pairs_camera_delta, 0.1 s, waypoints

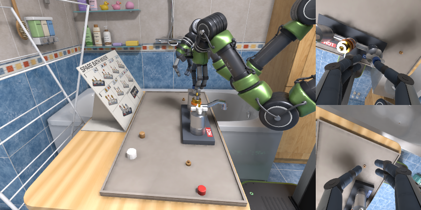R 138 -174 969, 2 90 43, 93 -18 32, 29, tips 0 -24 146, 12 23 147, -12 23 146. L 164 -90 748, 1 89 46, -20 -45 87, 28, tips 0 22 144, 12 -23 147, -12 -24 147. Base. Camera 406, -3 -90 -43

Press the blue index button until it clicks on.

R: position x=-2 y=+0 z=+1 rotation rx=+0.0 ry=+0.0 rz=-0.1 thumb thumb_x=+0 thumb_y=+0 thumb_z=+0 index index_x=+0 index_y=+0 index_z=+0 middle middle_x=+0 middle_y=+0 middle_z=+0 | L: position x=+0 y=+14 z=+4 rotation rx=-1.8 ry=+0.2 rz=-0.7 grip=+12 thumb thumb_x=+0 thumb_y=+11 thumb_z=+4 index index_x=+0 index_y=-5 index_z=+0 middle middle_x=+0 middle_y=-4 middle_z=+0 | base forward=+0 left=+0 turn_left=+0.0
